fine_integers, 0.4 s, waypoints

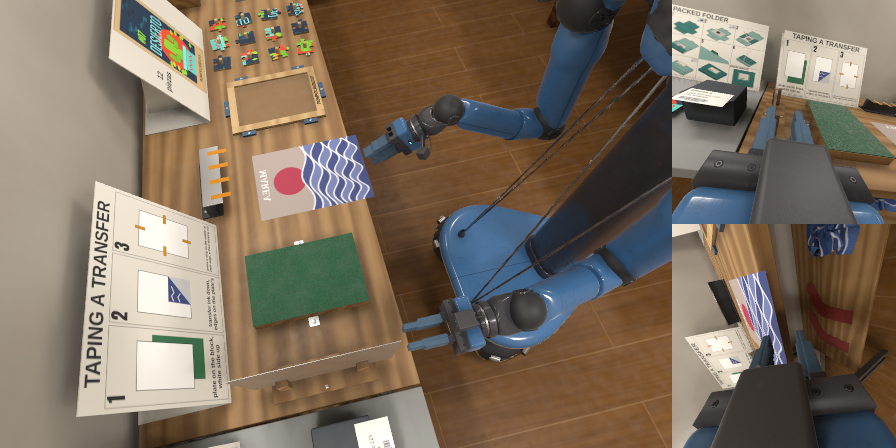R 501 -225 9, 85 0 -53, -53 0 -85, 34. L 559 277 118, 100 0 0, 0 -100 0, 24. Base. Camera 688 407 883, -5 -46 -89, -98 21 -6
50143,-22523,927,-16019,16047,-8919,3390,55932,27701,11750,-22208,37,-22175,2437,0,0,0

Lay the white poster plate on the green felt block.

50142,-22518,556,-16019,16047,-8922,3390,55939,27695,11495,-22217,47,-22137,2438,1,11,-1
